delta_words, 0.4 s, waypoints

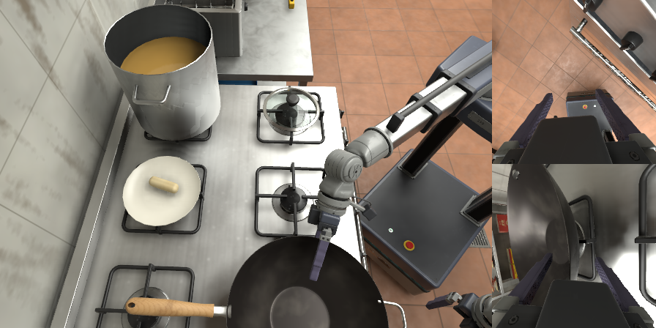R 148 740 166, -21 70 -69, 20 72 67, 80. L 458 810 53, 0 100 0, -68 0 73, 80. Camera 826, -1 86 50, 100 1 0

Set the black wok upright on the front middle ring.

R left 2 down 6 near 6 tipaway 2 tipright 1 close 30 L right 0 tipaway 0
